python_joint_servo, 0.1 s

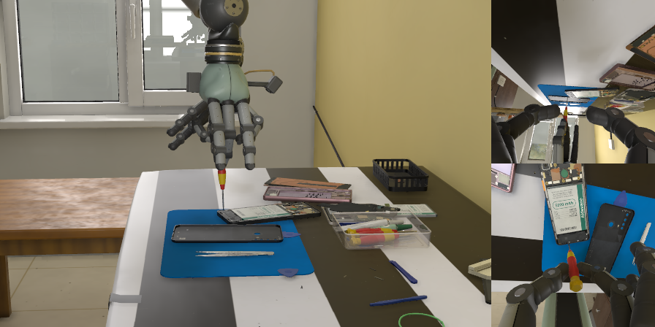R joints 97 -14 -120 101 -64 4 -81, 335 75 806, -2 -12 -99, 26 -96 11, 6, tips 0 -12 144, 23 78 145, 0 11 146, -23 78 145. L joints 76 81 -119 112 -30 24 -63, 348 270 788, 0 -71 -71, 100 0 0, 29, tips 0 24 129, 23 -102 129, 0 -23 131, -23 -103 129. Torso joints 727. Base. Camera 322 -1054 1051, 4 97 -22, 100 -4 0
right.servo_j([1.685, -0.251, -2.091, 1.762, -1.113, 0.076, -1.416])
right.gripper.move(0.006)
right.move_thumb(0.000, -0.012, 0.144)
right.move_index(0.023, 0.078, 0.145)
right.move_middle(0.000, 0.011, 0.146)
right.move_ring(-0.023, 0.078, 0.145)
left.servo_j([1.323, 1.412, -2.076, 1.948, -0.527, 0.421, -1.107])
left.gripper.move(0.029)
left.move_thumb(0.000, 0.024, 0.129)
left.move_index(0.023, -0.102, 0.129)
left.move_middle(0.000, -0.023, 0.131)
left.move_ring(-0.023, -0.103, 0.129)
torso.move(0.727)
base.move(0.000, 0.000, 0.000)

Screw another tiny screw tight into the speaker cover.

right.servo_j([1.686, -0.263, -2.090, 1.798, -1.133, 0.007, -1.867])
right.gripper.move(0.000)
right.move_thumb(0.000, 0.006, 0.136)
right.move_middle(0.000, -0.018, 0.130)
left.servo_j([1.320, 1.409, -2.078, 1.945, -0.522, 0.420, -1.107])
left.move_index(0.023, -0.102, 0.130)
torso.move(0.729)
